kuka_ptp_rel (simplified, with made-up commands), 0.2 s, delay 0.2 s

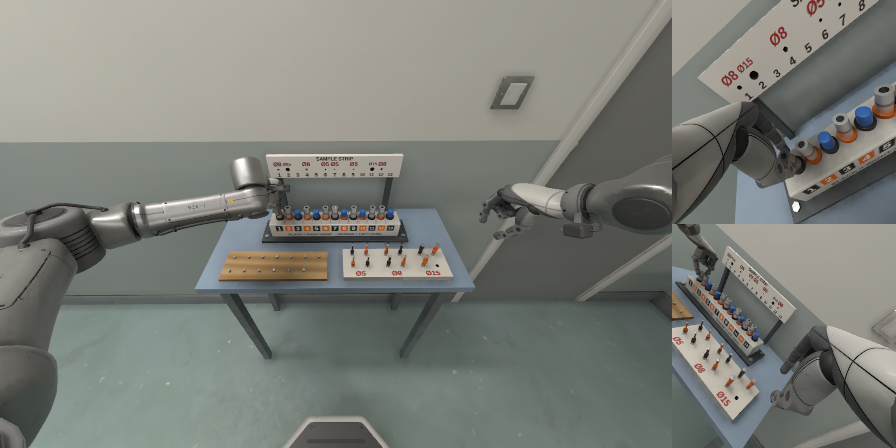R joints 17 107 -21 121 -90 29 -163, 510 -359 231, 19 7 -98, 92 34 21, 17, tips 15 28 134, 17 73 135, 7 47 80, -11 44 72. L joints 62 53 -70 103 40 -67 73, 730 195 100, 4 0 -100, -100 0 -4, 6, tips 16 -34 134, 17 -62 135, 7 -49 68, -11 -46 60. Torso joints 722. Base. Head 0 43. Camera 136 -2 593, 72 0 -69, 0 -100 0

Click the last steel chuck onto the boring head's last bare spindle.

R: PTP_REL {A1 -0.08, A2 0.16, A3 -0.02, A4 0.06, A5 0.05, A6 -0.18, A7 0.02}
R: GRIP(16.9)
L: PTP_REL {A1 -0.02, A2 0.03, A3 0.02, A4 0.10, A5 -0.04, A6 -0.05, A7 0.04}
L: GRIP(0.0)
L: SET_thumb({thumb_x 0.9, thumb_y -1.7, thumb_z -0.9})
L: SET_index({index_x 0.4, index_y -1.2, index_z 0.7})
